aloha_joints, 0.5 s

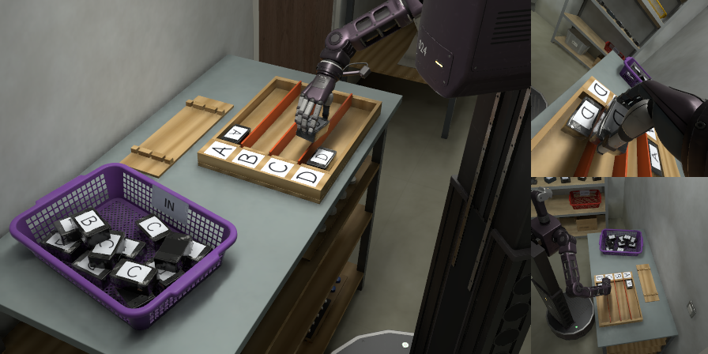R joints -56 44 24 97 119 -47 -102, 186 -363 116, 15 14 -98, 68 70 21, 79, tips 13 -9 104, 18 82 106, 3 83 106, -11 83 103, -23 79 90. Torso joints 897. Base. Camera 607 836 924, -19 -77 -61, -97 23 1
[-0.985, 0.774, 0.421, 1.687, 2.072, -0.820, -1.775, 0.98, 0.013, -0.009, 0.104, 0.018, 0.082, 0.106, 0.003, 0.083, 0.106, -0.011, 0.083, 0.103, -0.023, 0.079, 0.090, 0.897, 0.000, 0.000, 0.000]

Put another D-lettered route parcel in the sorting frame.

[-0.976, 0.679, 0.468, 1.433, 2.139, -1.065, -2.086, 0.79, 0.013, 0.008, 0.107, 0.018, 0.077, 0.107, 0.004, 0.079, 0.106, -0.010, 0.080, 0.103, -0.023, 0.080, 0.090, 0.896, 0.000, 0.000, 0.000]
